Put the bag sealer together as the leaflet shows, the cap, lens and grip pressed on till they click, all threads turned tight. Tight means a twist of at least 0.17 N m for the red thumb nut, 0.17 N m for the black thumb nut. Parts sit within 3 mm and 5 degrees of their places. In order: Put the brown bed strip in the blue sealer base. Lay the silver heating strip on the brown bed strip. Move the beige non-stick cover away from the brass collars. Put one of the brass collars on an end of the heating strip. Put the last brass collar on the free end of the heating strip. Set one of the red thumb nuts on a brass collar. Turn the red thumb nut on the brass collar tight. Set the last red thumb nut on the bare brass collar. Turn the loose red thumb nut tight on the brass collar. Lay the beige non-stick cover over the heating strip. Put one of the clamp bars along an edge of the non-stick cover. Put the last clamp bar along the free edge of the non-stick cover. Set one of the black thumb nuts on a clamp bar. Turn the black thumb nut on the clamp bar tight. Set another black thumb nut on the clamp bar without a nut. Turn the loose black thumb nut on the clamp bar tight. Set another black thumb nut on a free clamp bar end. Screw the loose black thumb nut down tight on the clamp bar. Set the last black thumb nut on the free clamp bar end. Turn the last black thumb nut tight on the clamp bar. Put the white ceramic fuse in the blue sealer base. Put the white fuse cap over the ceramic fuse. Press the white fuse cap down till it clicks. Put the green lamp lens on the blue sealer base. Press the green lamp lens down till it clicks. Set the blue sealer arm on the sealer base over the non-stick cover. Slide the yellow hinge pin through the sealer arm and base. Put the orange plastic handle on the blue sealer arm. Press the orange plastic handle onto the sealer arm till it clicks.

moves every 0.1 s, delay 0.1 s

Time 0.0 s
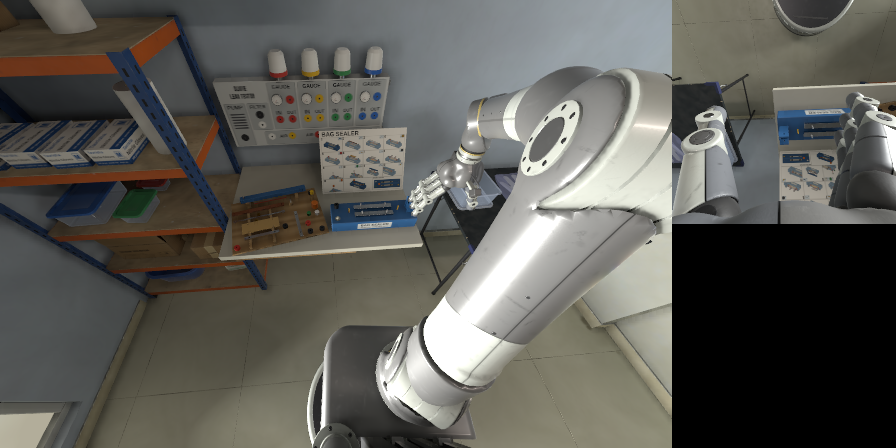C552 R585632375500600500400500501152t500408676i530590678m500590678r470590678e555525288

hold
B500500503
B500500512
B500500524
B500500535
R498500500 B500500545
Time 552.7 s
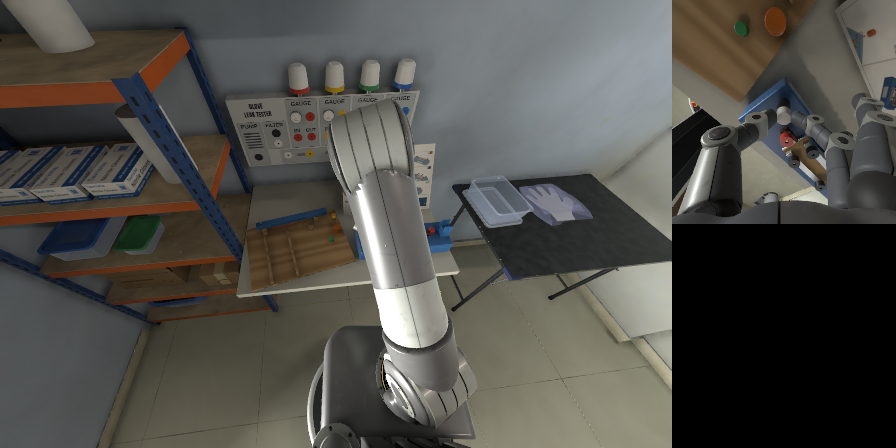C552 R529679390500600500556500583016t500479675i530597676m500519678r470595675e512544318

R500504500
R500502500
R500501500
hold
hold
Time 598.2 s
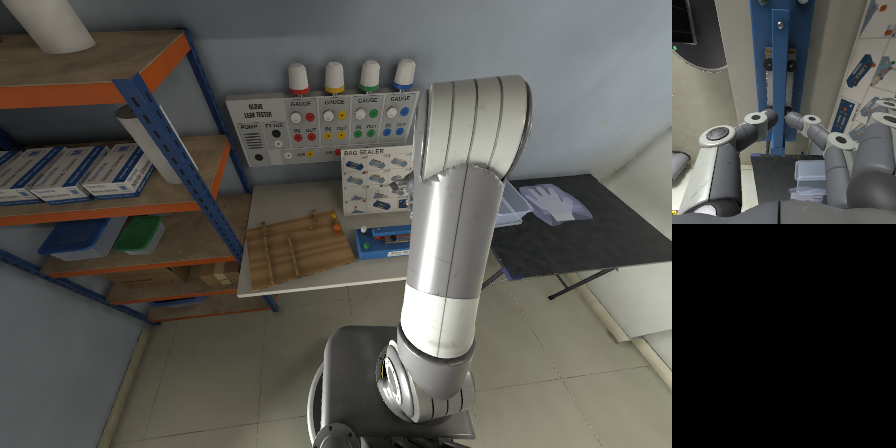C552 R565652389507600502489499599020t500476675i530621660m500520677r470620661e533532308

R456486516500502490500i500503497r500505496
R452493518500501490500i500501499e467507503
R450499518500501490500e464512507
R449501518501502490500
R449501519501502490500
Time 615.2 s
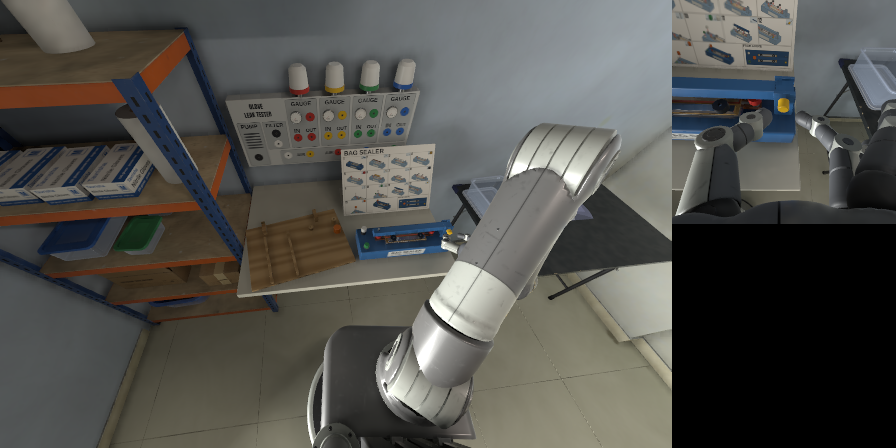C552 R613677375491551585599500510032t500471676i530624657m500526678r470622660e581551319

R497501500
R493503499
R488504499
R486504499
R488503500
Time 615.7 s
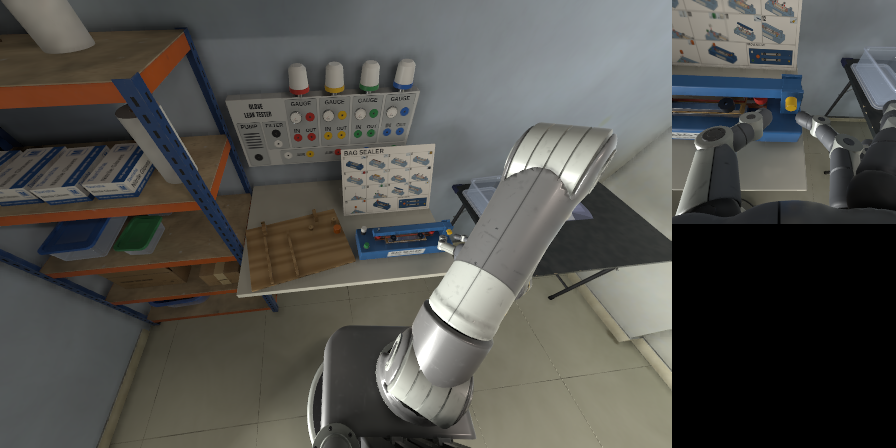C552 R608679374492551585599500510032t500471676i530624657m500527678r470622659e580551320

R492503502
R496501505
R499500506
hold
R500500500
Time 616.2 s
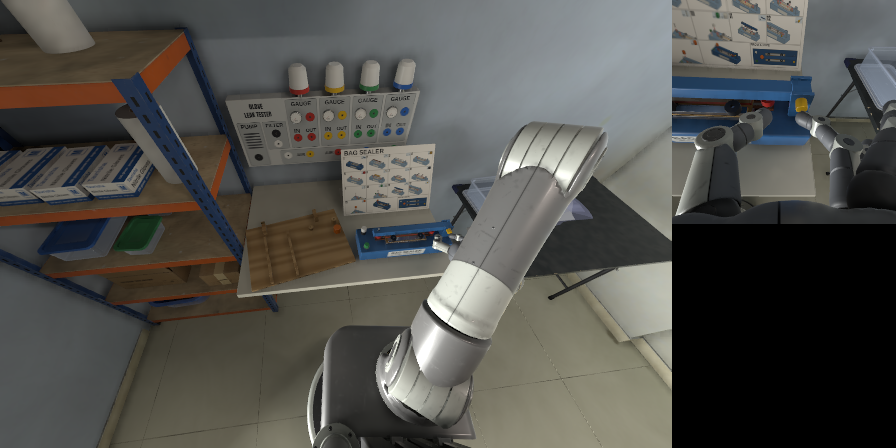C552 R606680376492551585600500510031t500471676i530624657m500526678r470622659e579551321

R500500495
R501500489
R502500487
R501500490
hold
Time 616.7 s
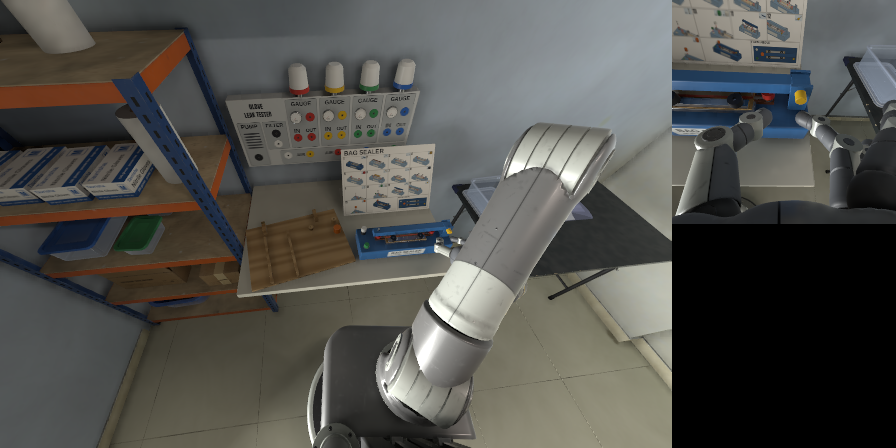C552 R606680371492551585599500510032t500471676i530624657m500526678r470622659e580551320

R500500499
hold
hold
R500496500t500495500m500505500
R499492500t500494500m500506500
R496485501499499500500
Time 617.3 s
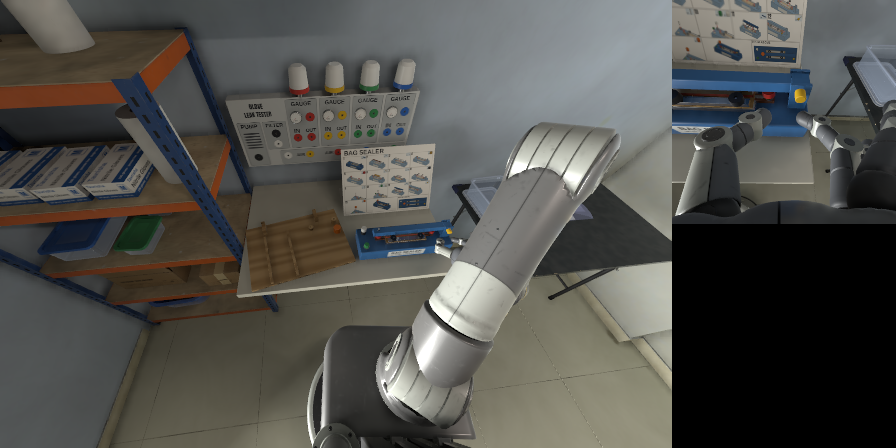C552 R606678371491551585599500510038t500468676i530624657m500530678r470622659e580549319

R492480503497499500500
R484477505495499499500
R475478508493499499500
R465483511490498499500
R458488514488498499500
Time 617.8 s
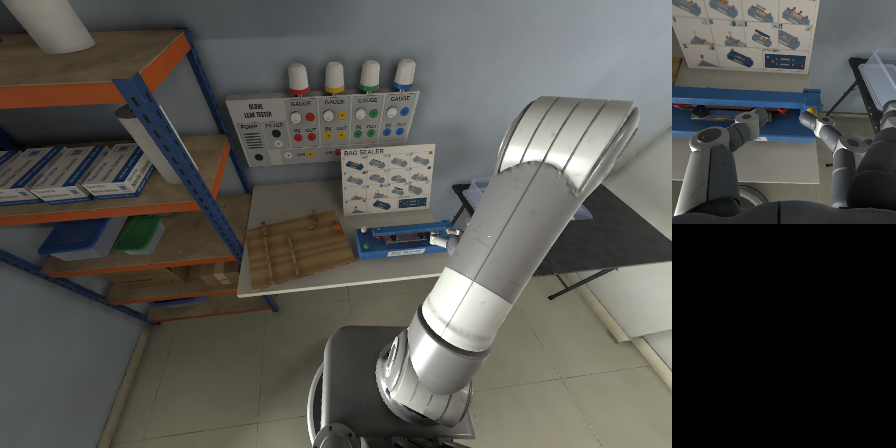C552 R595667374490561579599500513043t500466676i530624657m500532678r470622659e562535309

R453493516487498498500
R451497515487498498500
R451499515487498498500
R452499515487497498500
R458499514489497498500
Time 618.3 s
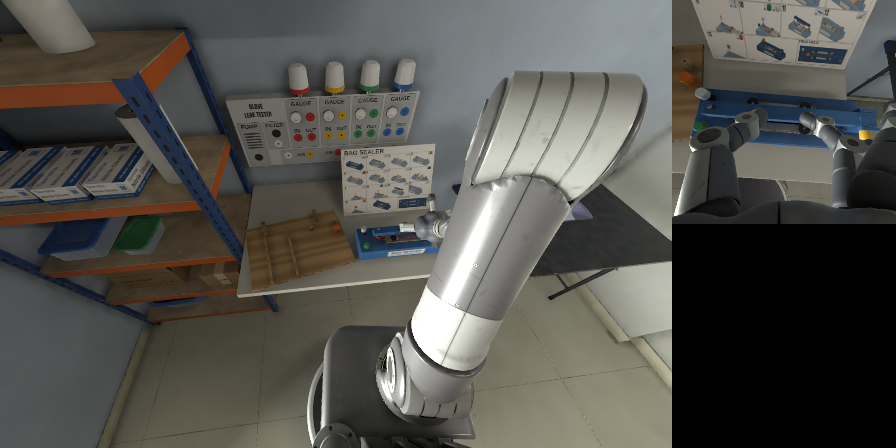C552 R568666382489578561599500517043t500466676i530624657m500532678r470622659e545527298

R465499512491498498500
R469499510492499499500
R470499510492499499500
R470500510492499499500e480502505
R471500509493499499500e475504507
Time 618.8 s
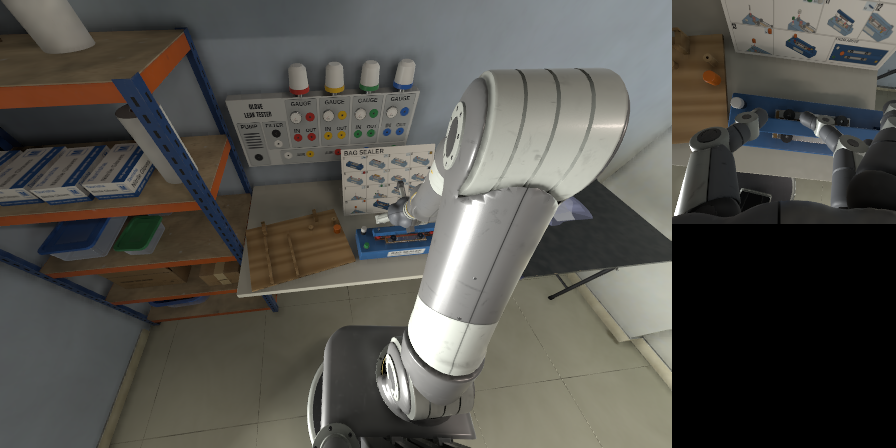C552 R550665388491587548598500519043t500466676i530624657m500532678r470622659e537527297

R469500510492499499500
R468500510491499499500
R467500511491498498500e476507508
R463503511491498498500e477510511
R459507513489499498500e468516517
